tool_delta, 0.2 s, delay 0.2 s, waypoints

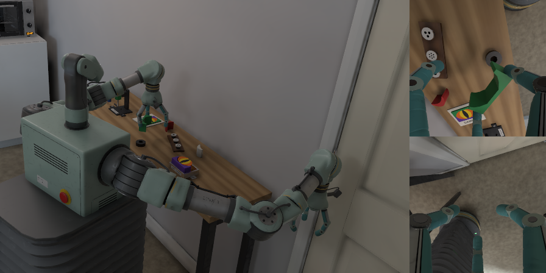R 428 878 1153, -3 100 2, -12 1 -99, 70, tips 0 -43 147, 38 22 147, -37 22 147. L -146 866 1782, 0 100 0, -66 0 -75, 110, tips 0 56 145, 60 -35 146, -55 -33 146. Base. Camera 971, 5 46 89, 99 -11 0

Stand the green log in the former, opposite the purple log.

R500500500500500500501t500500500i499500500m500500500 L539508500500500539485t500490499i501500500m510512500 B500499500
